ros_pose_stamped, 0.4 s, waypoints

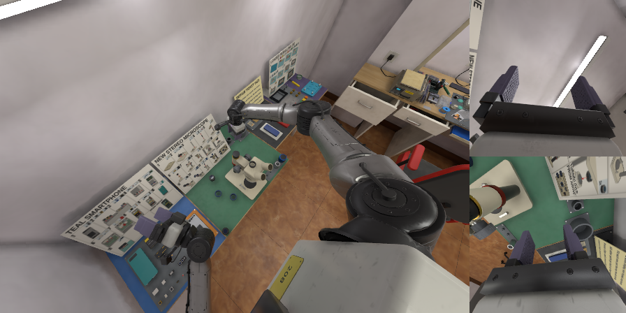R 551 -423 251, 2 9 -100, 98 -21 0, 52. L 425 89 458, 94 31 16, -25 28 93, 94. Base. Camera 203 -47 971, 31 -34 -89, -74 -68 0
right_pose: {position: {x: 0.5514, y: -0.4231, z: 0.2512}, orientation: {x: -0.778, y: -0.627, z: -0.034, w: 0.029}}
right_gripper: {position: 0.0520}
left_pose: {position: {x: 0.4248, y: 0.0888, z: 0.4578}, orientation: {x: 0.284, y: 0.584, z: 0.530, w: 0.545}}
left_gripper: {position: 0.0936}
base: {forward: 0.0000, left: 0.0000, turn_left: 0.000}

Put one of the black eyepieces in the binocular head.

right_pose: {position: {x: 0.5606, y: -0.2925, z: 0.1741}, orientation: {x: -0.786, y: -0.618, z: -0.001, w: -0.001}}
left_pose: {position: {x: 0.4248, y: 0.0892, z: 0.4578}, orientation: {x: 0.284, y: 0.584, z: 0.530, w: 0.545}}
base: {forward: 0.0002, left: 0.0000, turn_left: 0.000}
